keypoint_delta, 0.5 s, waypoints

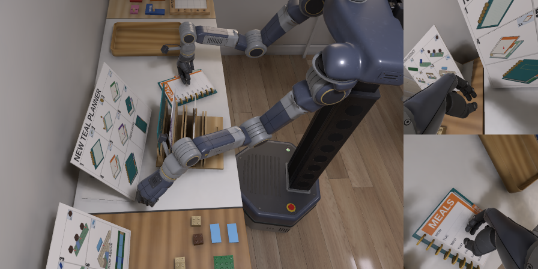R -22 1033 1006, 26 81 -52, -36 58 73, 13, tips 15 32 124, 23 60 125, 7 60 124, -10 41 65, -22 39 59. L -126 979 427, -5 100 -3, 86 6 50, 8, tips 15 -36 125, 23 -58 126, 6 -58 125, -10 -40 66, -22 -39 59. Base. Camera 1075, 4 82 57, 100 -4 0

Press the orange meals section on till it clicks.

R503524494502498496498503502t500500501i500501500m500502501r500500501l500500500 L500499500497501498505501503t499501500i500499500r500500500l500500500
